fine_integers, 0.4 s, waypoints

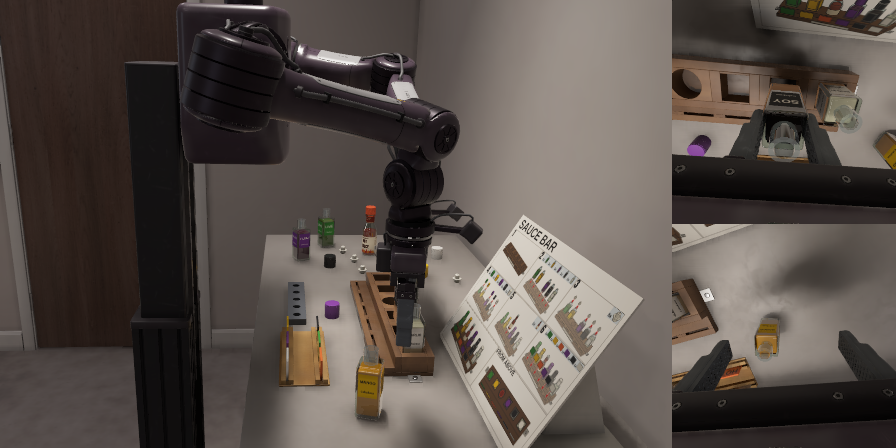R 310 -372 1056, 0 0 -100, -19 -98 0, 110. L 367 -112 1006, 0 0 -100, 0 -100 0, 39. Base. Camera 137 -1172 1432, 8 96 -27, 100 -8 3
31015,-37229,105611,-31236,3031,11,11000,36708,-11231,100624,31385,3,20,3931,0,0,0

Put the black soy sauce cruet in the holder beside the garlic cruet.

31015,-37203,105622,-31240,3029,19,11000,36749,-11133,100066,31386,2,23,2934,15,6,4
